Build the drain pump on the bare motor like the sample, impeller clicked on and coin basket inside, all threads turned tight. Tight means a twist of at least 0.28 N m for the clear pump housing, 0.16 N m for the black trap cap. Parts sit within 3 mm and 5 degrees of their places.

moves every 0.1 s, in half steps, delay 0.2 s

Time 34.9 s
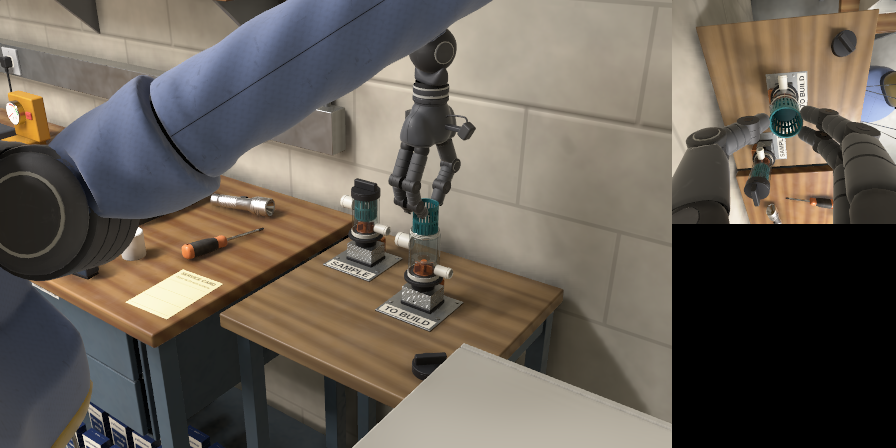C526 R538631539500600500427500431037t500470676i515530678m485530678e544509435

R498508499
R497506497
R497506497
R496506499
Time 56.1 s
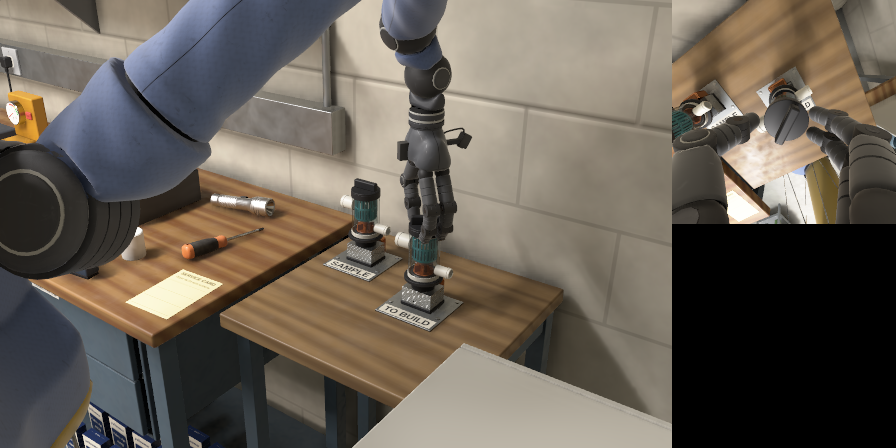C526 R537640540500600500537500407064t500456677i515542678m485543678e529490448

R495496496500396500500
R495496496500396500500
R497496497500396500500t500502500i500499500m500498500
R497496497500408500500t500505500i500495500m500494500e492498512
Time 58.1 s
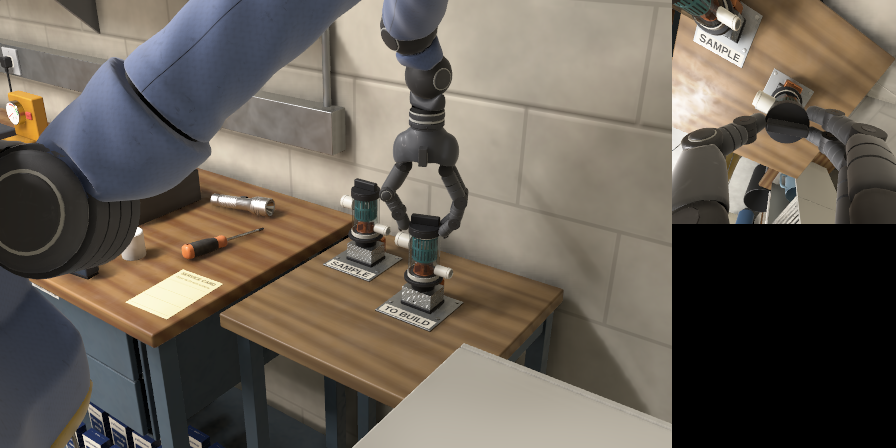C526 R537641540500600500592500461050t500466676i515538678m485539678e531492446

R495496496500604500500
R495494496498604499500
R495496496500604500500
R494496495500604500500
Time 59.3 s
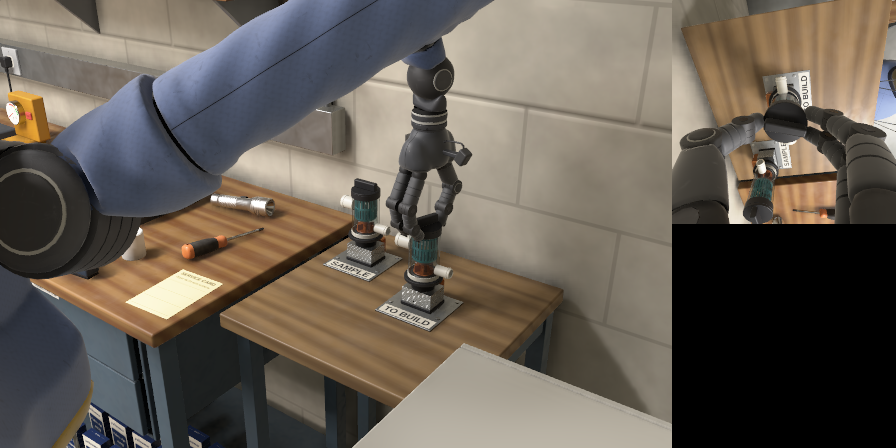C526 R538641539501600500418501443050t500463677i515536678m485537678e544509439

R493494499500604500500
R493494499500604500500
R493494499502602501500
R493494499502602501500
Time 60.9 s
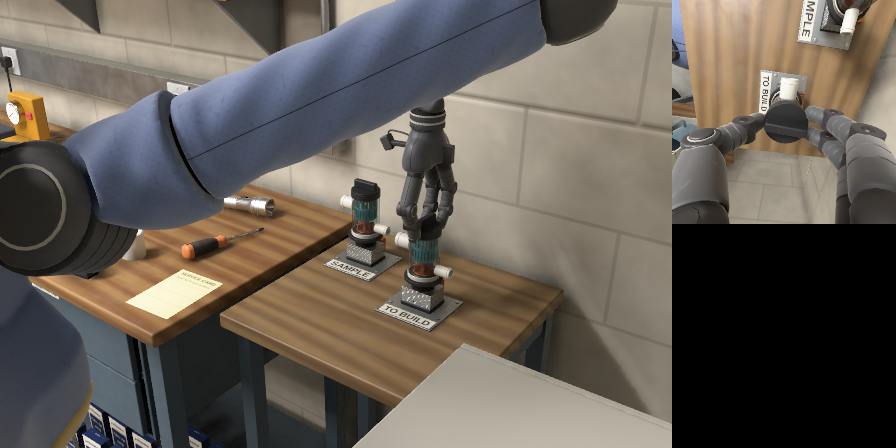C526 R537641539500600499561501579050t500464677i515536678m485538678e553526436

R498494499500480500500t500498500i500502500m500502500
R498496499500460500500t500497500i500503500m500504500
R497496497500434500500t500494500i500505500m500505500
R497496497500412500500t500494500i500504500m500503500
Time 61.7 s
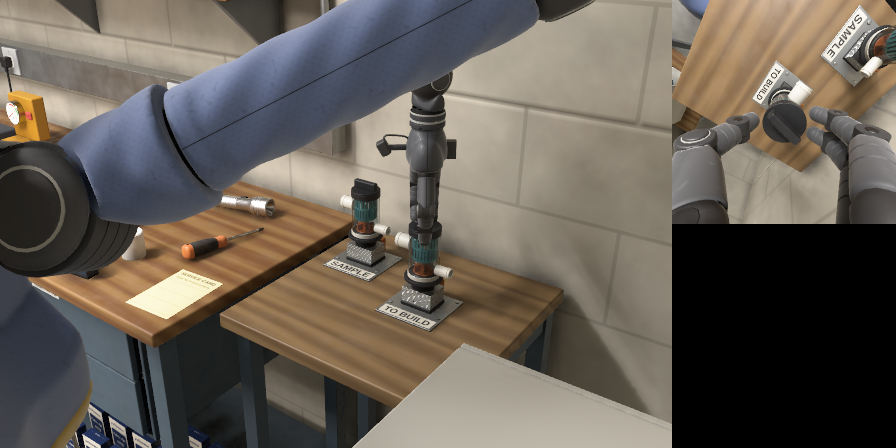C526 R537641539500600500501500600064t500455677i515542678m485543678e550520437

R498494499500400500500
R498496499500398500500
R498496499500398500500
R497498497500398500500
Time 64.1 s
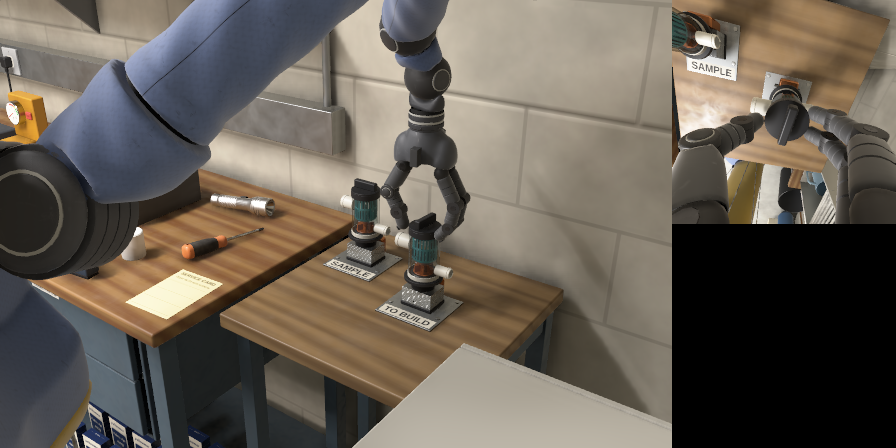C526 R537641539500600500589500455054t500462677i515540678m485539678e531493446

R496496499t500507498i500494500m500494499
Rt500512496i500488498m500488497
Rt500515496i500486497m500486497
R498496499500504500500t500514496
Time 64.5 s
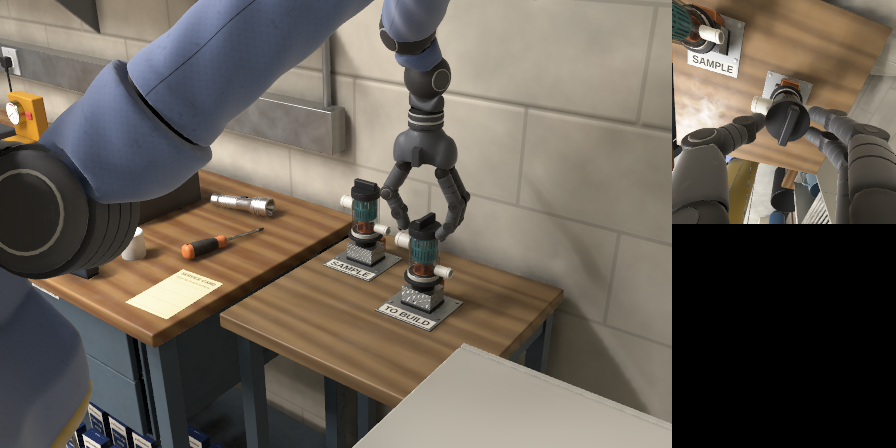C526 R537641539500600499590500456052t500465677i515540678m485539678e531493447

R497496500501516498500t500515496
R497496500501534498500
R498494499500556500500
R498496499500576500500
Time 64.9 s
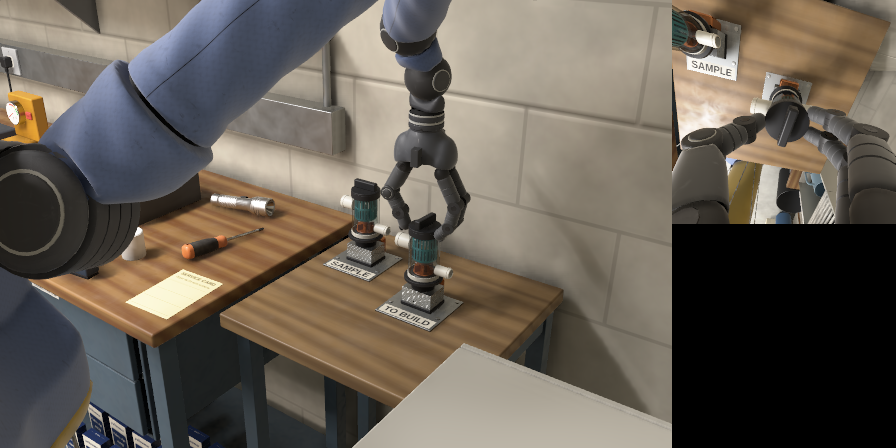C526 R537641539500600500584500446050t500465676i515539678m485538678e532494446

R498496499500590500500
R497494497500598500500
R497496497500604500500
R498496496501604498500
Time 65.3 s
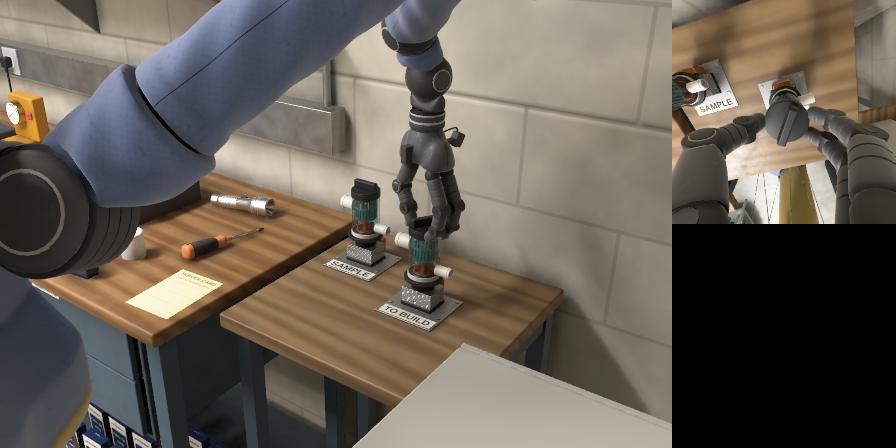C526 R537641540500600500537500407050t500465676i515539678m485537678e537500443

R498494496498602499500
R495494496500604500500
R495496496500604500500
R495494496500604500500
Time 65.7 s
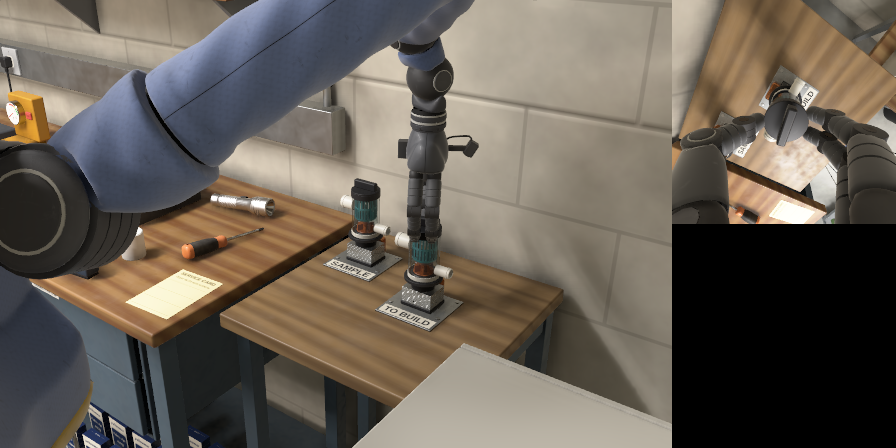C526 R538642540500600500464500407050t500464677i515538678m485537678e542506440

R495494496500602500500
R494494495500602500500e521538497
R494494495500604500500e521538497
R494496495499602502500
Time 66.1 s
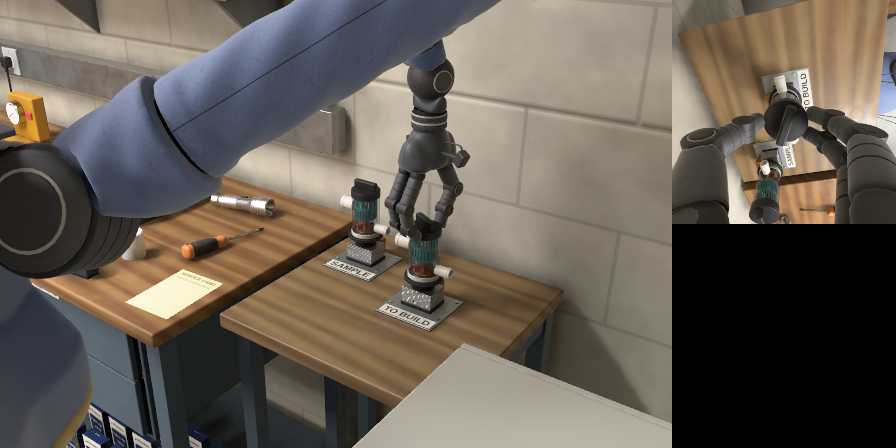C526 R538642540500600501414500448050t500464677i515537678m485536678e545511439

R493494496500604500500
R493494496500602500500
R493494496500602500500
R493494496500600500500
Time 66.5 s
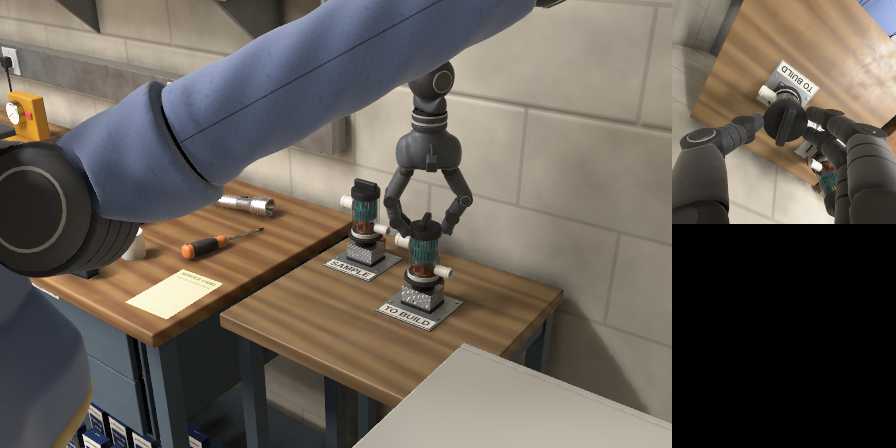C526 R538642539501600500402501520050t500463677i515537677m485536678e549517437

R491494498502598501500
R491494498502598501500
R491494498502596501500
R493494499500590500500e498496506
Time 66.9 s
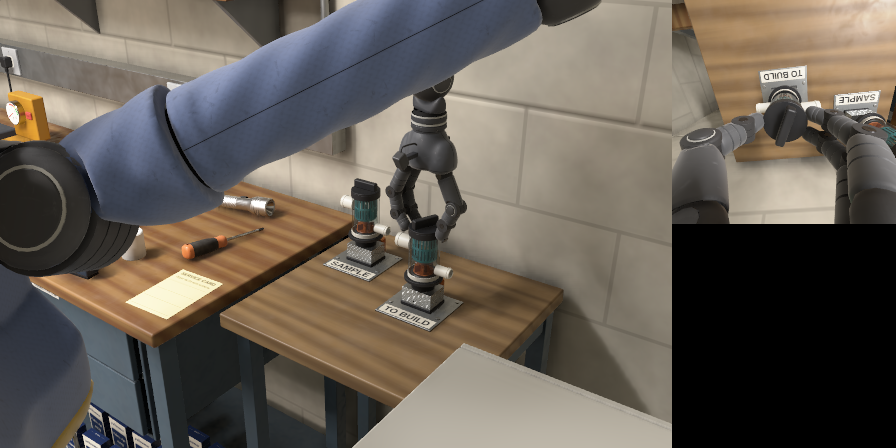C526 R538642539500600500447500585050t500463677i515537677m485536678e551522436

R493494499500578500500
R492494501500564500500
R493494499502552501500
R494494500502540501500
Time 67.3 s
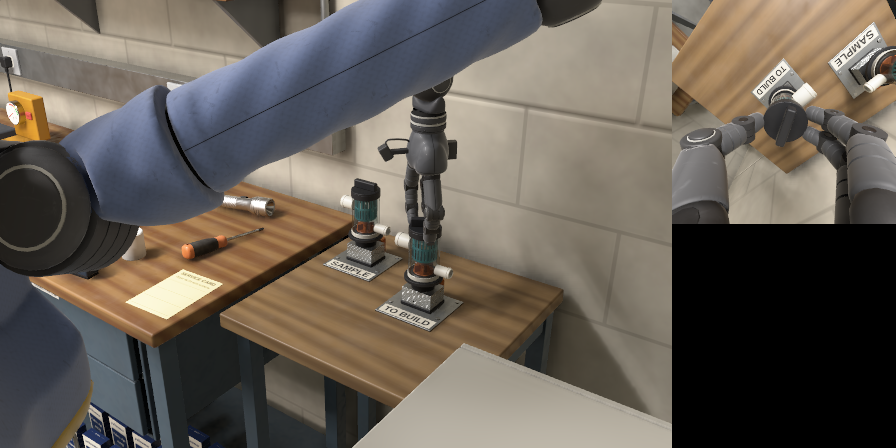C526 R538642539501600499497501600050t500463677i515537677m485536678e551521436

R494494500502530501500
R494494500500522500500
R494494500501516498500
hold
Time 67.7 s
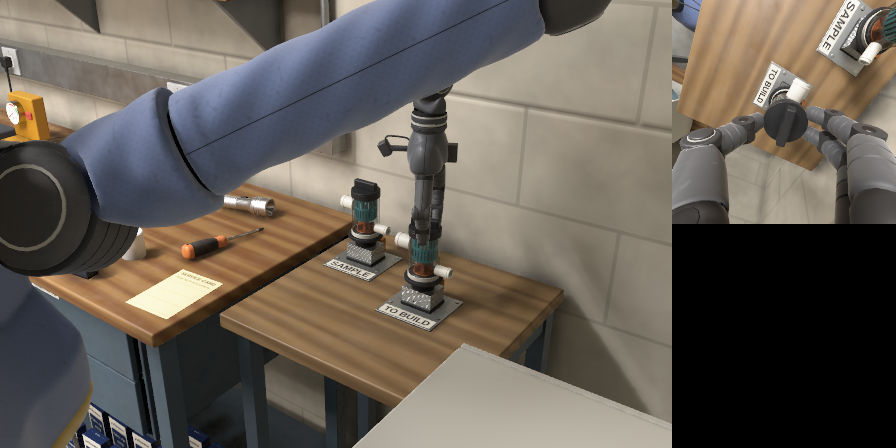C526 R538642539500600499526501597050t500464677i515537677m485536678e552523436

hold
R494494500502502501500
R494494500502504501500
R494494500500508500500
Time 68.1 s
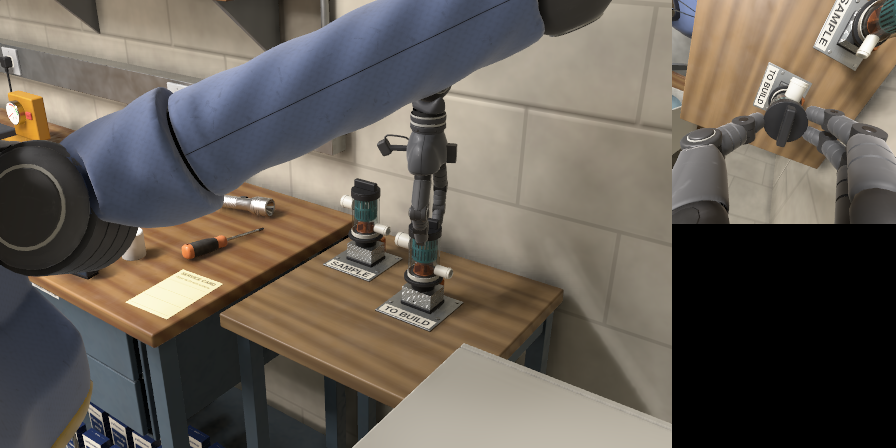C526 R537642539500600500529500596050t500464677i515537677m485536678e552524436

R494494500500510500500e495492506
R493494502500512500500e493486505
R494494500501514498500e492484503
R494494500501514498500e493484505
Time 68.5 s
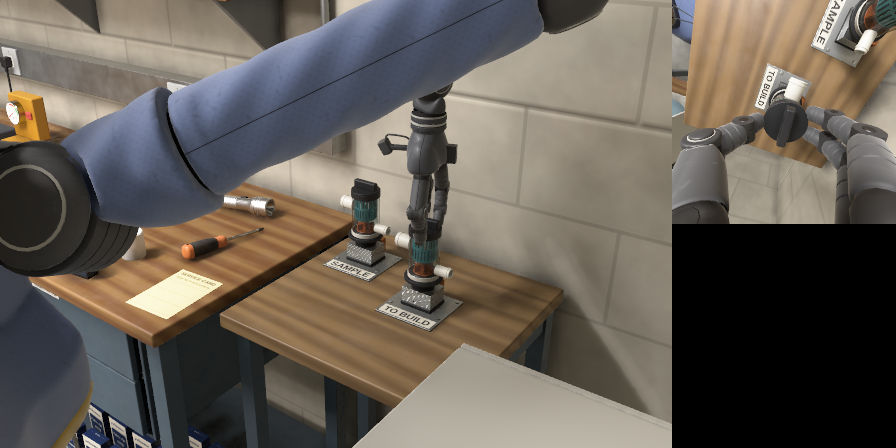C526 R537642539500600499535501594050t500464677i515537677m485537678e552523436

R494494500502512501500
R494494500502510501500
hold
hold
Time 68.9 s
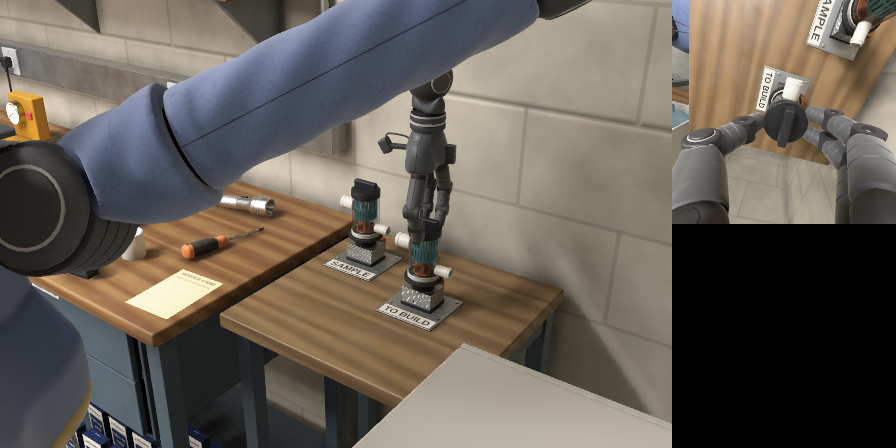C526 R537642539500600500544500590050t500464677i515537677m485537678e550520437

R497496497
hold
R496496499500500500500
hold
R497496497
hold
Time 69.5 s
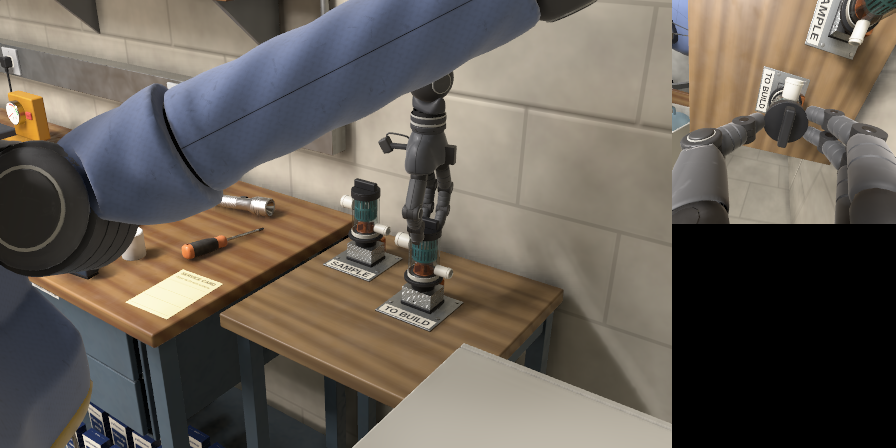C526 R537642539500600500544500590050t500464677i515537677m485537678e550520436

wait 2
Rt500515496i500491498
Rt500507498i500495499m500494499
Rt500499500i500500501m500500501
Rt500498500i500501500m500501500
Rt500497500i500502500m500502500
Rt500497500i500504499m500503499
R498498499t500494500i500505500m500505500
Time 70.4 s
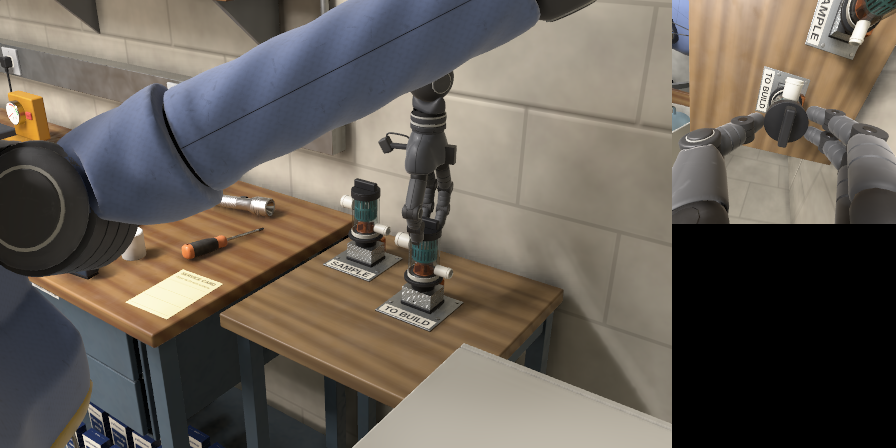C526 R537642538500600500544500590055t500462677i515539678m485540678e550520436

Ri500503500m500503500
Rt500498500i500499500m500499500
R496484499500498500500t500491500i500507500m500507500
R494466500501496498500m500508500
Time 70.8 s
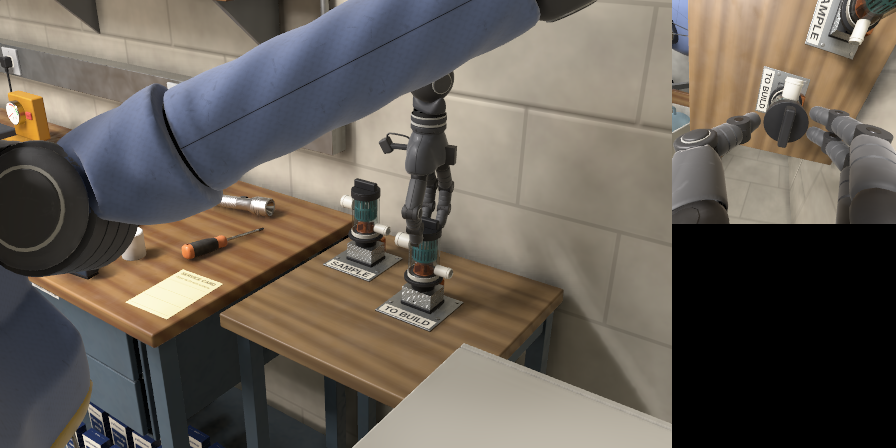C526 R537642538500600500545500589063t500457677i515543678m485543678e550520436

R494450500504488495500m500507500
R494440498509478489500i500503500
R494436495517470480500
R494434492522464471500
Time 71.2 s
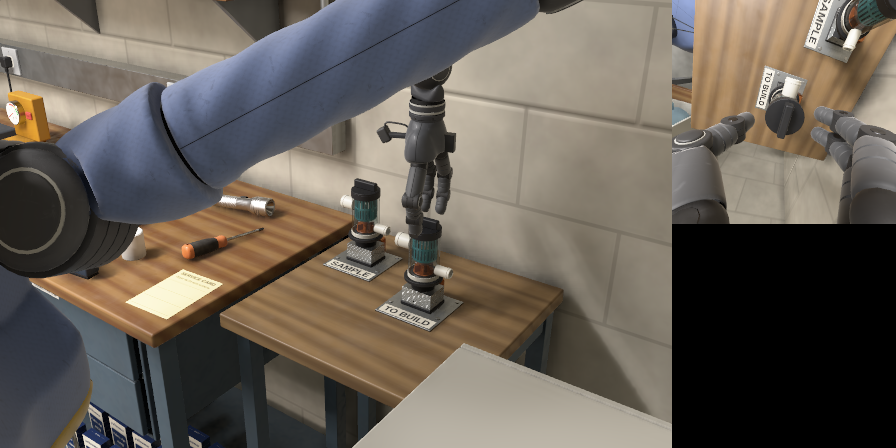C526 R537634539503600503537496593078t500449677i515549678m485550678e549517432

R492436491524464466500
R489438491524464463500
R488440492524468463500e494492437
R489444491520472464500e482470445
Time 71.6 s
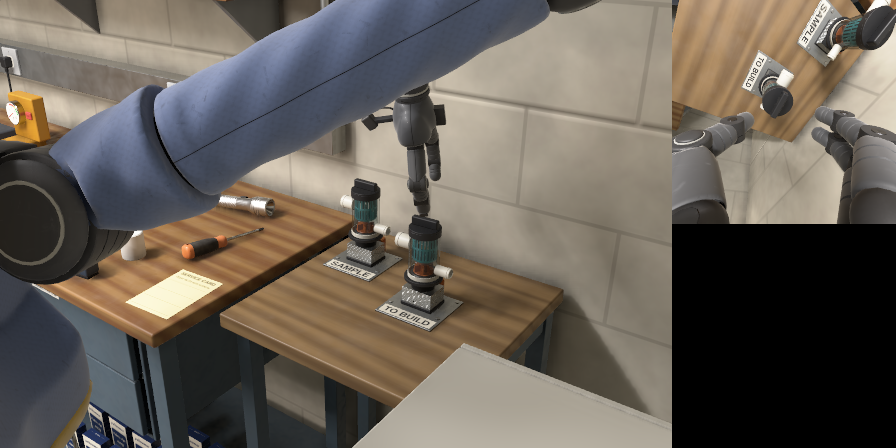C526 R536622538519596520513477597079t500449677i515550678m485550678e549516422

R489452491515478471500e484474457
R491464492510486479500
R494482495505492488500
R498492499
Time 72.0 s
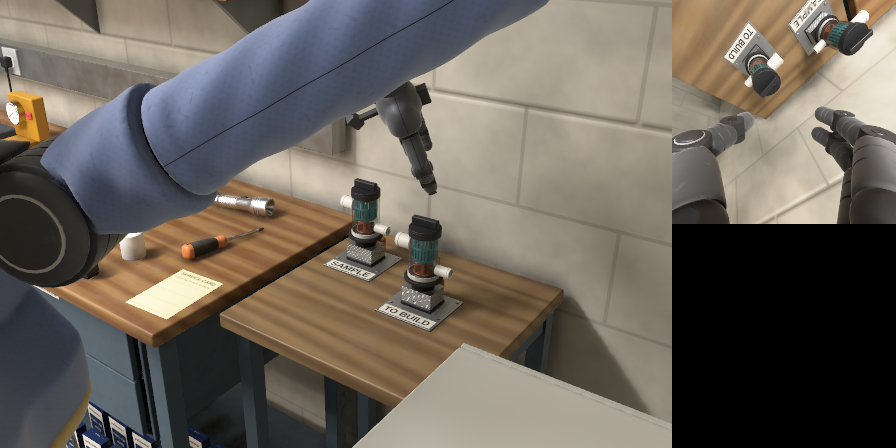C526 R535611537536585538486464592079t500449677i515550678m485550678e546510409

hold
hold
hold
hold
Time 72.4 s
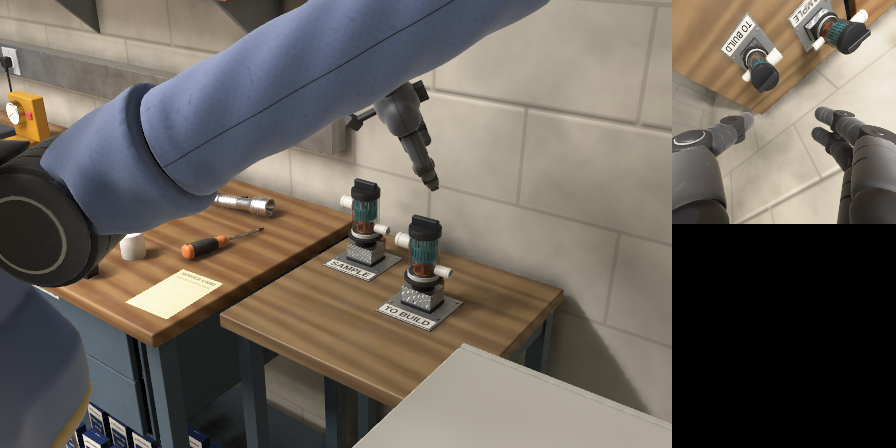C526 R535611537537584539484464592079t500449677i515550678m485550678e545510409

hold
R497496497
hold
hold
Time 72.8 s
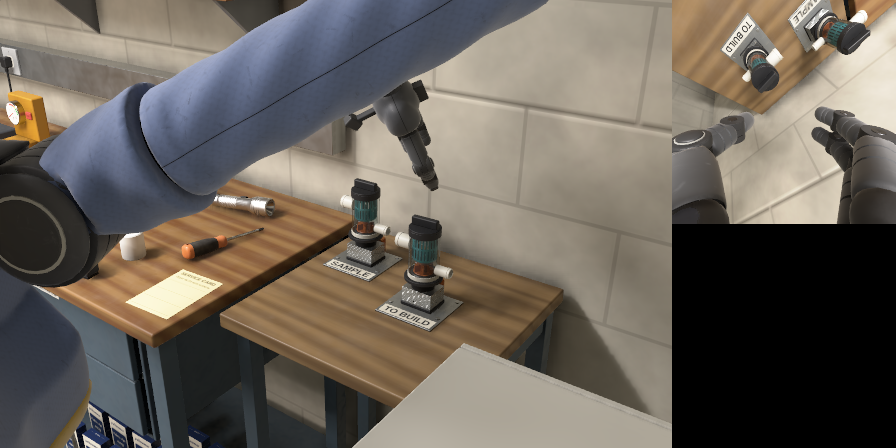C526 R535611537537584539484464592079t500449677i515550678m485550678e545510409

hold
hold
hold
hold
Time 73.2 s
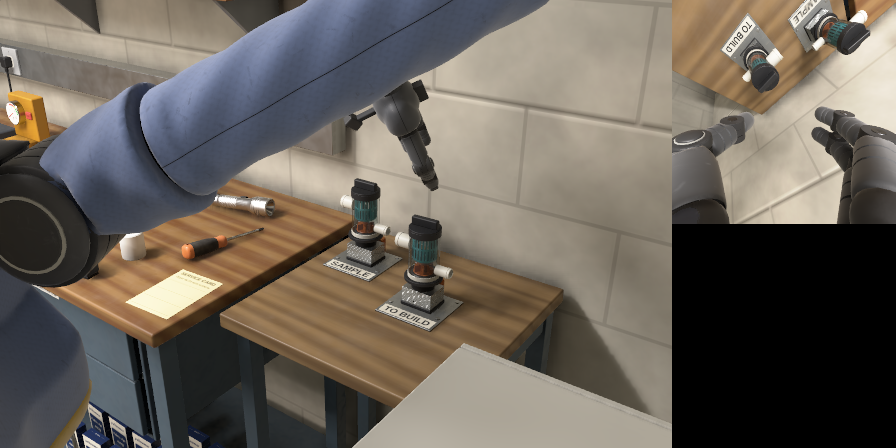C526 R535611537537584539484464592079t500449677i515550678m485550678e545510409

done
